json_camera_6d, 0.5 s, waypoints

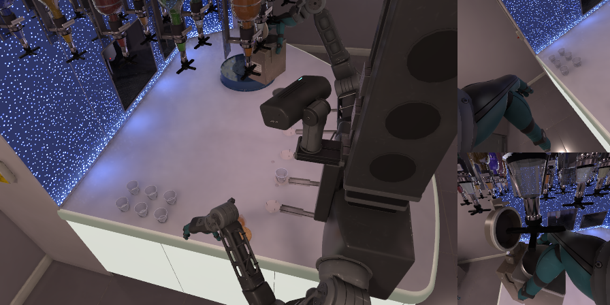R 139 -395 1202, -36 89 27, -75 -45 49, 90, tips 15 -8 124, 20 98 125, 3 97 126, -13 97 122. L -94 312 1220, 8 69 72, 96 15 -25, 96, tips 15 12 123, 21 -106 124, 4 -106 125, -13 -107 122. Base. Camera 1453, -8 -69 -72
{"right": {"position": [0.139, -0.395, 1.202], "rotation": [-0.562, 0.021, -0.827, -0.745, -0.448, 0.494], "gripper": 0.090, "thumb": [0.015, -0.008, 0.124], "index": [0.020, 0.098, 0.125], "middle": [0.003, 0.097, 0.126], "ring": [-0.013, 0.097, 0.122]}, "left": {"position": [-0.094, 0.312, 1.220], "rotation": [0.284, -0.705, 0.650, 0.955, 0.150, -0.254], "gripper": 0.096, "thumb": [0.015, 0.012, 0.123], "index": [0.021, -0.106, 0.124], "middle": [0.004, -0.106, 0.125], "ring": [-0.013, -0.107, 0.122]}, "base": [0.000, 0.000, 0.000]}

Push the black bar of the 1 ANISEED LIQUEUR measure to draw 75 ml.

{"right": {"position": [0.140, -0.387, 1.213], "rotation": [-0.574, 0.039, -0.818, -0.745, -0.441, 0.501], "gripper": 0.075, "thumb": [0.016, 0.041, 0.125], "index": [0.020, 0.071, 0.126], "middle": [0.004, 0.073, 0.123], "ring": [-0.012, 0.090, 0.123]}, "left": {"position": [-0.094, 0.311, 1.220], "rotation": [0.284, -0.705, 0.650, 0.955, 0.150, -0.255], "gripper": 0.096, "thumb": [0.015, 0.012, 0.123], "index": [0.021, -0.106, 0.124], "middle": [0.004, -0.106, 0.125], "ring": [-0.013, -0.107, 0.122]}, "base": [-0.001, 0.000, 0.000]}
